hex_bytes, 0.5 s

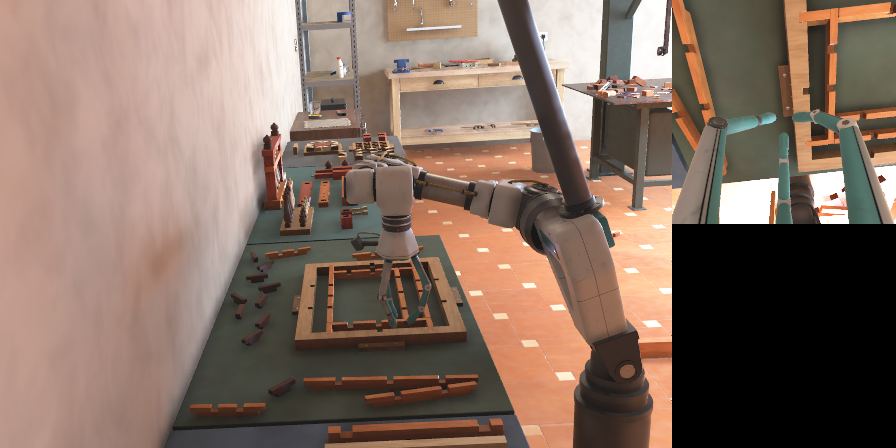R 96 635 1360, 0 100 3, 60 -2 80, 30, tips 0 -21 200, 18 11 199, -19 11 199. Base. Camera 710, -2 29 96, 100 6 0

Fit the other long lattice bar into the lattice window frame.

6174087FF8287E13A8D4B800800800800800800800800800800800800
